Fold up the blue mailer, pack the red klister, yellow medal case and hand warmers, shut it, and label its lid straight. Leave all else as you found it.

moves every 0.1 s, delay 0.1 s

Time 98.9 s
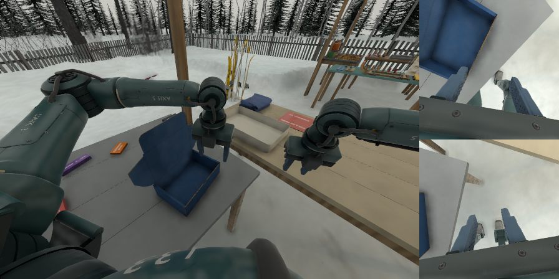C540 R571590320507598519594500466041e619525256 L506585334502600507594500466071e431531330 E521540

E605533
E585527
E552516
hold
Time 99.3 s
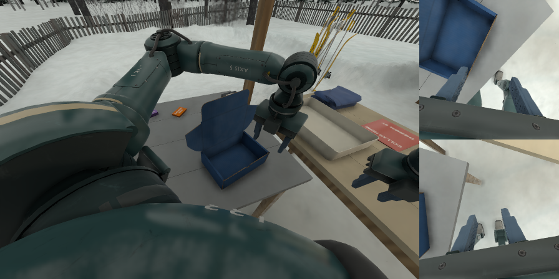C547 R602587285514598515572500431041e620523208 L548583324505600505572500431071e477528351 E545547

hold
hold
hold
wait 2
L488482518501487498537
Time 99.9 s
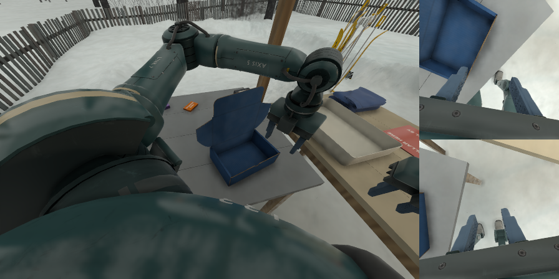C548 R605587280515598514569500427041e618522202 L552582321505600505568500427071e483528352 E548548

L476464536502475496500
L470456544503470495500
L470457543503469496500
L472457543502469496500
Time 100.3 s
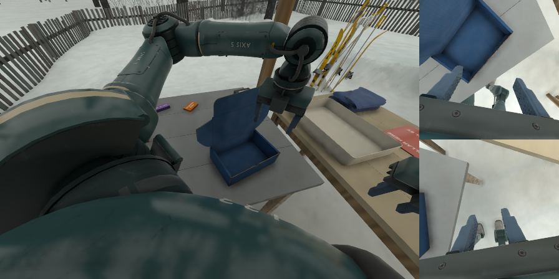C548 R605587280515598514569500427041e619522202 L544570333508599509586498449090e471524353 E548548

L472459542502470495500
L472464541503470495500e470490495
L472470540503469494500
L475479537503469494500
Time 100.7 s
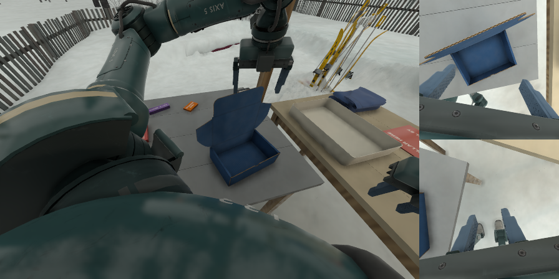C548 R605587280515598514569500427041e618522202 L532553351509598516599492493108e456520352 E548548

L476487536502469493500
L478496534502470492500
L479503532502470491500
L480506530502470490500
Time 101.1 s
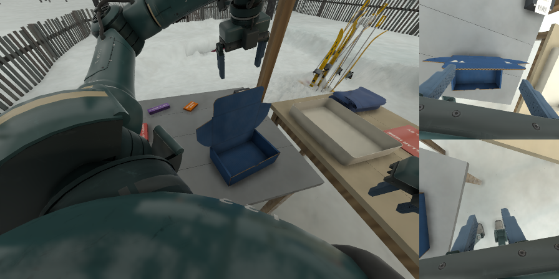C548 R605587280515598514569500427041e618522202 L521547366510597524591482537108e447521350 E548548

L480506530502469490500
L480504530502470489500
L480503531502470489500
L480500530502470488500
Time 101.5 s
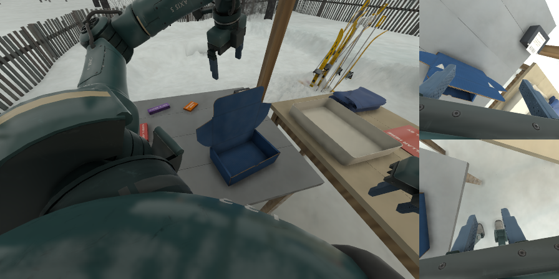C548 R605587280515598514569500427041e618522202 L512549379511594531562469572108e439526349 E548548

L480497530501471488500
L480495530501471487500
L480494530501471487500e489501495
L479493529501472486500
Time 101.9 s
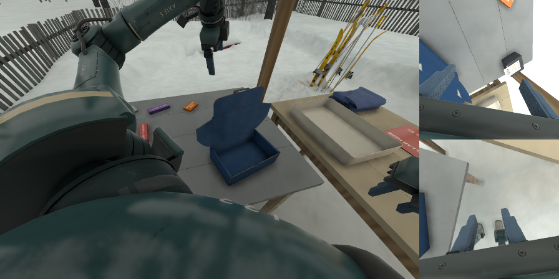C548 R605587280515598514569500427041e618522202 L503548392513592538519460590108e433529347 E548548

L479493530501472486500
L480501530501473487500
L481511530501475487500
L480523529501477487500
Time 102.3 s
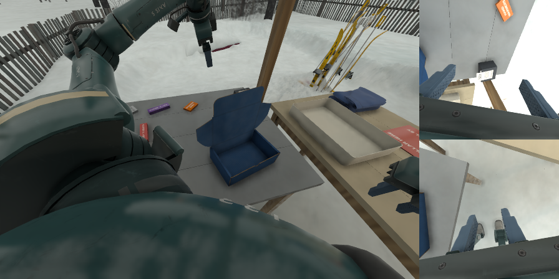C548 R605587280515598514569500427041e618522202 L494547404513589545473460588108e430530345 E548548

L480533529501479487500
L481544529500481488500
L481552529500483488500
L480556529500483488500
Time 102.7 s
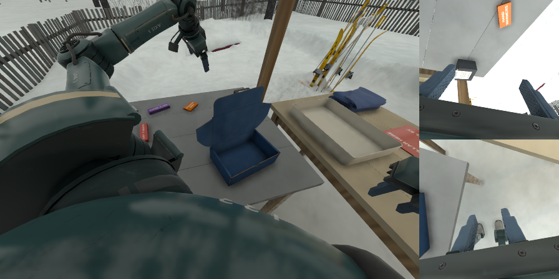C548 R605587280515598514569500427041e618522202 L486560417514586550440467573108e425534343 E548548

L480557528501483488500
L481558528501483488500
L481558528500483488500
L482557528500484488500
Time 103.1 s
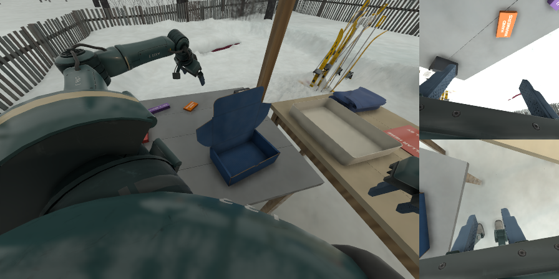C548 R605587280515598514569500427041e618522202 L477584429514583554419479554108e422538341 E548548

L482558528500483488500e516505512
L482558528500483488500e525508514
L483553527500484489500
L489535517500490493500
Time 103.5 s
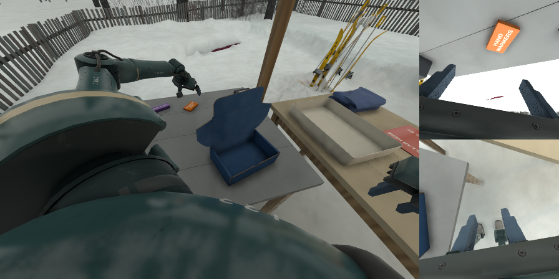C548 R605587280515598514569500427041e618522202 L468608441514580558405494531108e429541346 E548548

L497512506
hold
hold
hold
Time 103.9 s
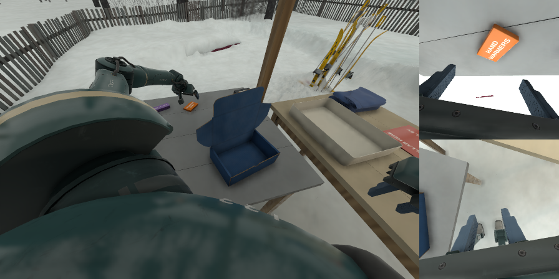C548 R605587280515598514569500427041e618522202 L465617445514579560403500522108e434544348 E548548

hold
hold
L501500500
L501500500
hold
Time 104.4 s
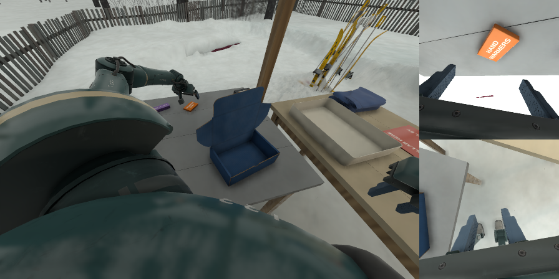C548 R605587280515598514569500427041e618522202 L465617445514579560403500523108e434544348 E548548

hold
L499519503500499500500
L497538505
L498545505500499500500
L498538504
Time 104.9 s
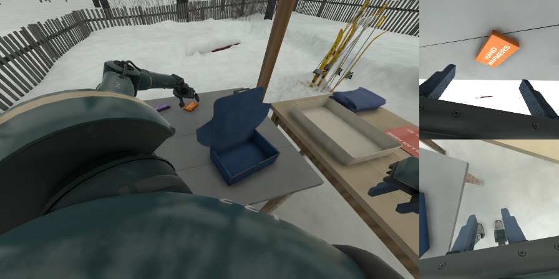C548 R605587280515598514569500427041e618522202 L465625446513579560402500522108e439548350 E548548

L499531501500499500500
L499525500
L500515500
hold
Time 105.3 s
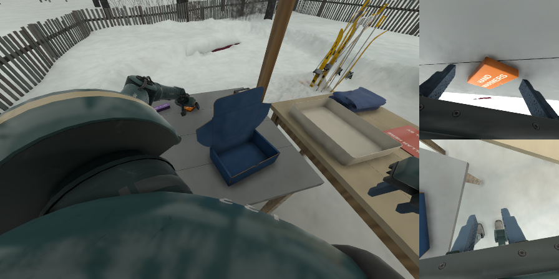C548 R605587280515598514569500427041e618522202 L464638447513579560402500521108e447558350 E548548

L500501500
L500501500500500500497
hold
hold
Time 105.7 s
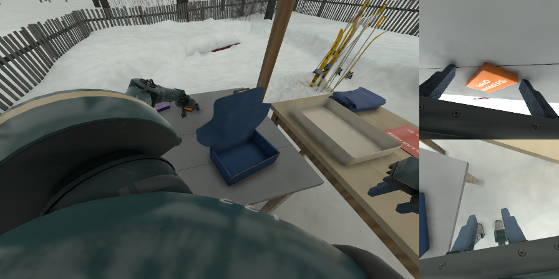C548 R605587280515598514569500427041e618522202 L464639448512579561402499521107e448559350 E548548

L500501500499500500497
hold
L500501500500500500497
hold
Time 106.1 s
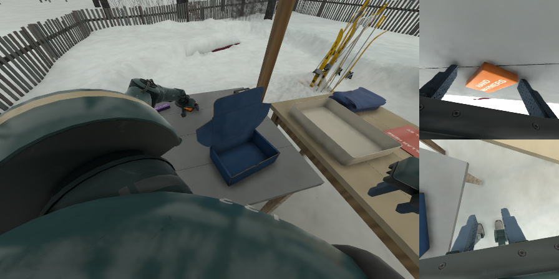C548 R605587280515598514569500427041e618522202 L464639448512579560402500521102e448560350 E548548

L500501500500500499497
hold
L501501500500500500497
hold
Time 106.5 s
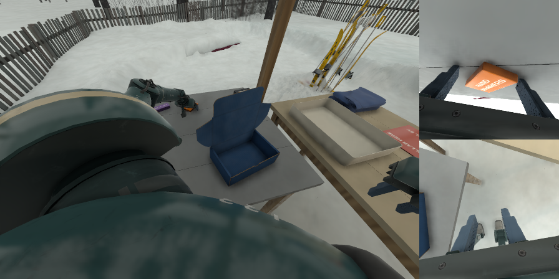C548 R605587280515598514569500427041e618522202 L464639448513579560402500520096e447560350 E548548

L502501500500501500497
hold
L501501500499500500497
hold
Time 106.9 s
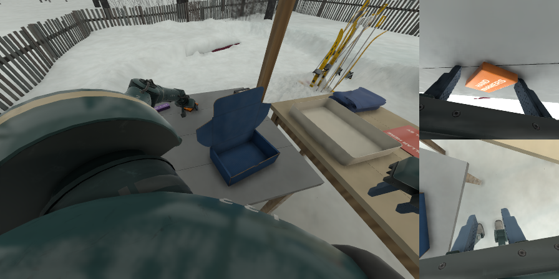C548 R605587280515598514569500427041e618522202 L464639448513579561402499521090e447560350 E548548

L501501500500500500497
hold
L501501500500500499497
hold
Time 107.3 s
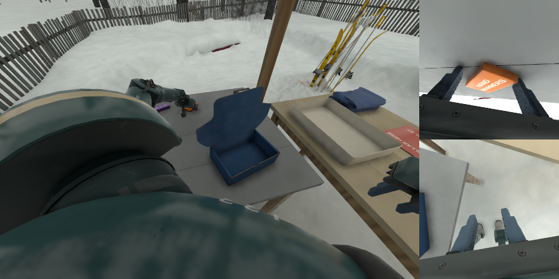C548 R605587280515598514569500427041e618522202 L464639448512579560402499521084e448560350 E548548

L501501500500500500497
hold
L501501499500500500497
hold
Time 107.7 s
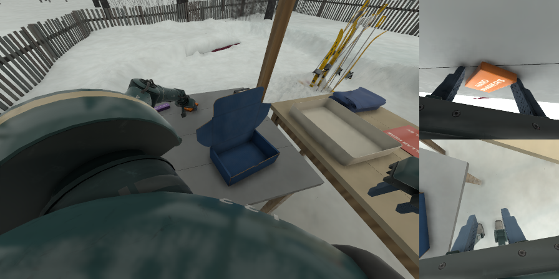C548 R605587280515598514569500427041e618522202 L464639448512579561402499521078e448560350 E548548

L501501499499500500497
hold
L501501500500501500497
hold
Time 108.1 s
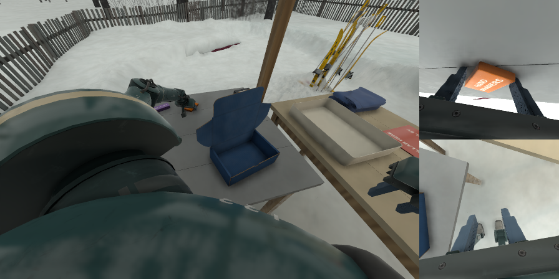C548 R605587280515598514569500427041e618522202 L464639448512579560402499520072e448559350 E548548

L500501500500500499497
hold
L500501500499500500497
hold
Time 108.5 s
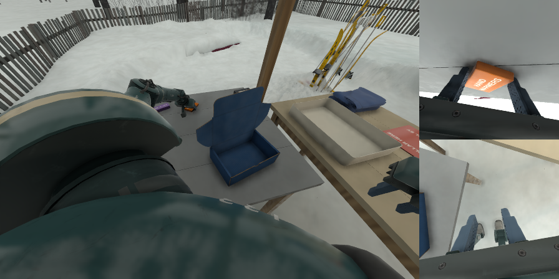C548 R605587280515598514569500427041e618522202 L464639448513578561402500521066e447560350 E548548

L501501500500500500497
hold
L501501500500500500497
hold
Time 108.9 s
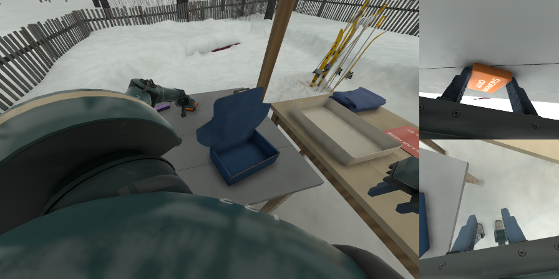C548 R605587280515598514569500427041e618522202 L464639448513579560402499521061e448560350 E548548

L501501500500500500497
hold
L500501500500500500497
hold
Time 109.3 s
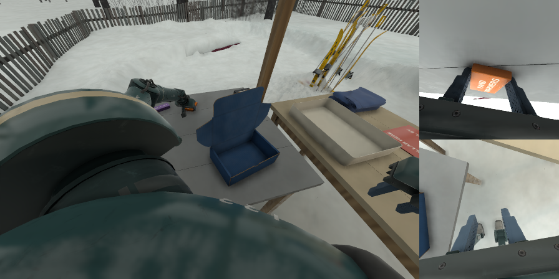C548 R605587280515598514569500427041e618522202 L464639448512579560402499521058e448559350 E548548

L500501500500500500497
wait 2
L501484500
L504466498500502501500
L508451491500505504500
L515448481499509507500
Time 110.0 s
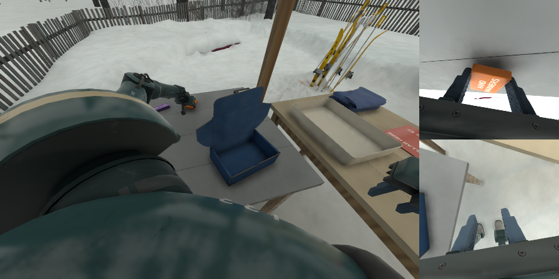C548 R605587280515598514569500427041e618522201 L465633447513579560402499522057e443553350 E548548

L519445477499512509500
L521444475499513510500
L522444474499513511500
L523444474499513511500
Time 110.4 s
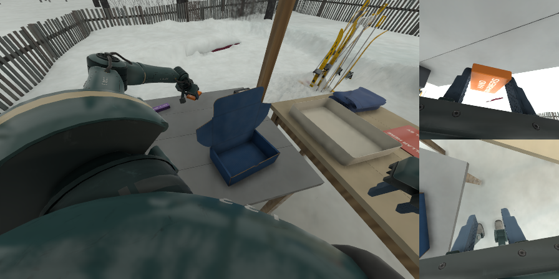C548 R605587280515598514569500427041e618522202 L473611438512582557408488537057e431541346 E548548

L523445474499513510500
L523446473498513510497
L523447472498514511500
R501500498500500500509 L525448470498516511500
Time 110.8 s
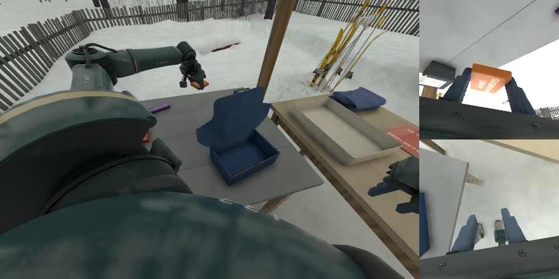C548 R605587280515598514569500427041e618522202 L482588426510584553419476554057e426537344 E548548

R506499488499500501500 L527451467497517512500e510486504
R512498476498500503500 L528452465497518512500e515483507
R515498470497500504500 L529453464497519512500e517482507
R515498469496501503500 L530455463496520512500
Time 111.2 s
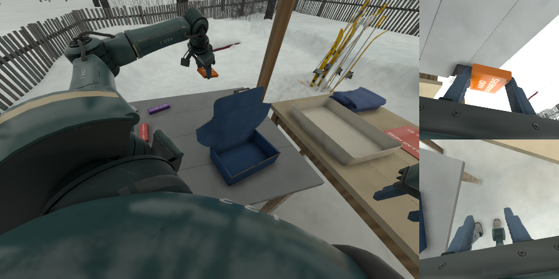C548 R607587275513598512569500427050e619523196 L494567413508588547439467572057e429532345 E548548

R514497470496501503500 L530456463496520512500
R514497470497500503500 L530458462496521512500
R515497470497500504500 L531463460497521512500
R515498470497501504500 L533471458496521512500
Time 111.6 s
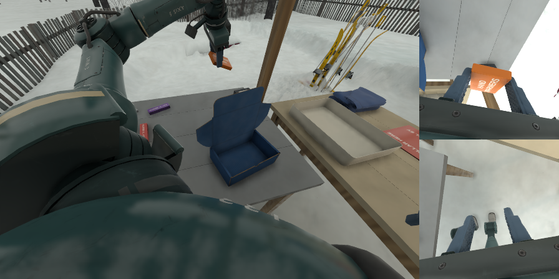C548 R613586262508599508568500427050e619524184 L506549398506591540470463588057e439524348 E548548

R515497470497501503500 L536480456496523512500e531477502
R515497470496500503500 L537488453495524511500e531479500
R515498470496500503500 L538494450495525510500e533483500
R513498473497501503500 L539498450494525510500e535479497
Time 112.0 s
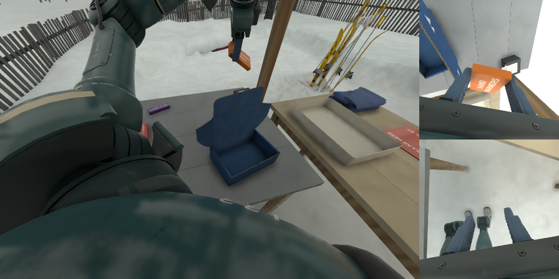C548 R620584249503600503568500426050e617526173 L521539379503594534507466594057e452514350 E548548

R508498483 L539503451494525511500e535476493
L537508454494525510500e535477491
R501500499 L533518460494524509500e533489494
L529529469495522508500
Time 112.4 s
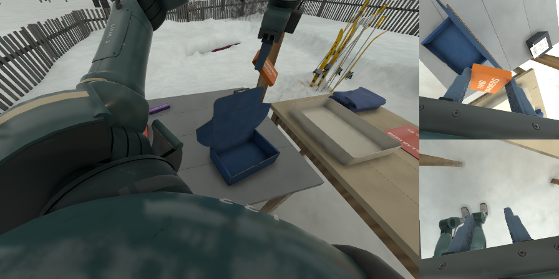C548 R623584242500600501567500426050e615527167 L538540359499597525546478586057e467505348 E548548

L524543477495521507500
L520551484495520505500
L515558489495519504500
L511561493495516504500e513524506
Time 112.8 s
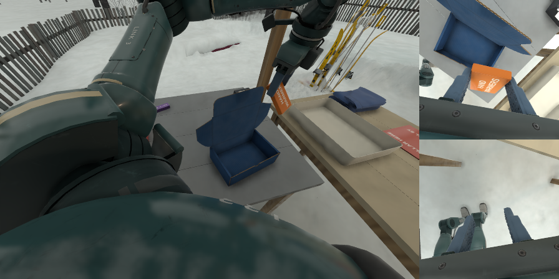C548 R623584242500600500567500426050e615527167 L549556348496598519572490569057e478510348 E548548

L507563498496513504500e510528507
L504562501497511502500e507531507
L501563504497509501500
L499559506498507501500
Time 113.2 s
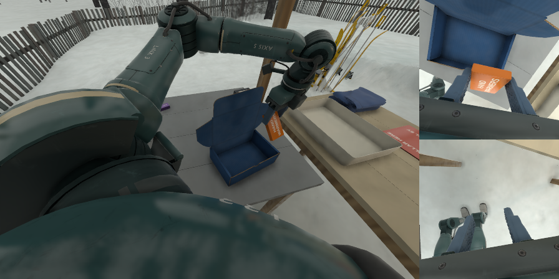C548 R623584242500600500567500426050e615527167 L552583346494599514585498553057e483522351 E548548

L499537504499504501500
hold
hold
L500499500
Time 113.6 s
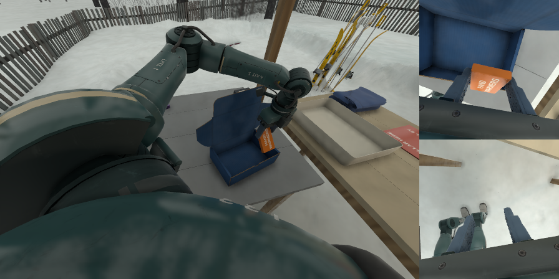C548 R623584242500600500567500426050e615527167 L552599348493599513588500547057e484529352 E548548

hold
hold
L500499500
R500499501
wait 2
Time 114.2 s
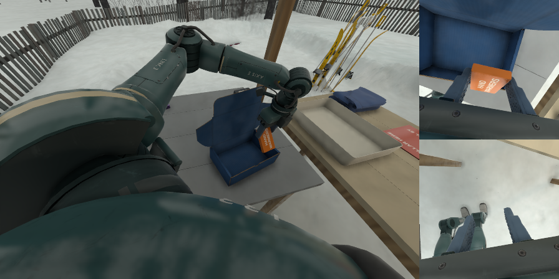C548 R623583242500600500567500426050e615527167 L552599348493599513588500547057e484529352 E548548

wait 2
L502499499500501500500 B500500502
L504499498 B500500505
L507500497500501500500 B499500507
L509501497500502500500 B499500509
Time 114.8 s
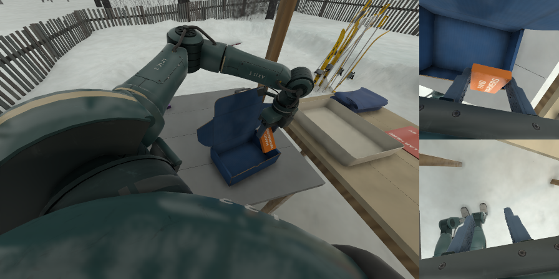C548 R623583242500600500567500426050e615527167 L553598348493599513589500546057e485529352 E548548

L510500495500503500500 B499501511
L512500494500503500500 B499501513
R500500500 L514500494500503500500 B499501514
L515500492500503500500 B499501516
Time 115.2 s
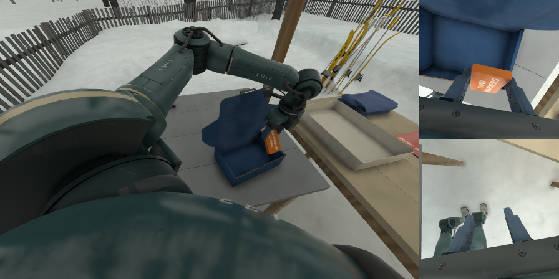C548 R623583242500600500567500426050e615527167 L558599346494599513591500543057e490529351 E548548

L517500491500503500500 B498501518
L517500491500504499500 B498501520
L518499490500504499500 B498501521
L520499489500505500500 B498501522
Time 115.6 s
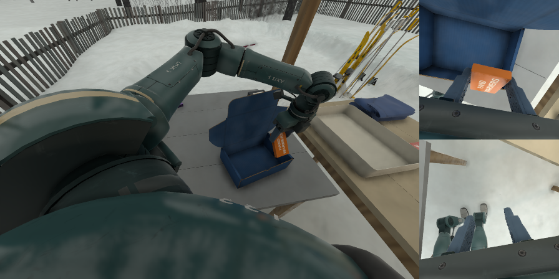C548 R623583242500600500567500426050e615527166 L565599342495599513593500538057e497530349 E548548

L521500488500505500500 B498501522
L521500488500505500500 B498501523
L521500487500505500500 B498501524
L520500486500505500500 B498501525
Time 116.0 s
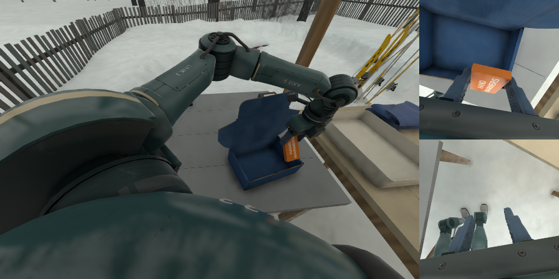C548 R623583242500600500567500426050e615527166 L574598337496599513595500531057e505531345 E548548

L520500486500504500500 B498501525
L520500486500504500500 B498501524
L520500486500505499500 B498501523
L519500486500505499500 B498501523
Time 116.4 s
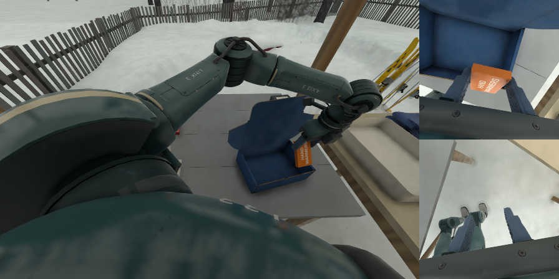C548 R623583242500600500567500426050e615527166 L583599331496599514597500525057e513532339 E548548

L518500486500505500500 B498501523
L516500486500504500500 B498501521
L515500486500504500500 B498501520
L514499487500504500500 B499501518
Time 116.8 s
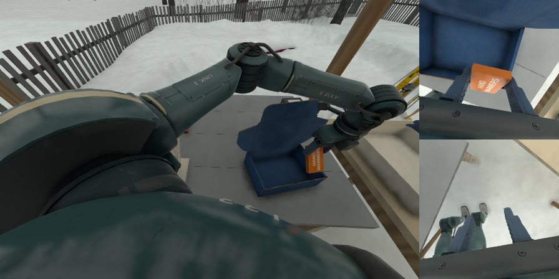C548 R623583242500600500567500426050e615527166 L590599325498599514598500518057e520533333 E548548

L513499488500504500500 B499501517
L512500490500503500500 B499501516
L510500491500502500500 B499501514
L508500492500502500500 B499501512
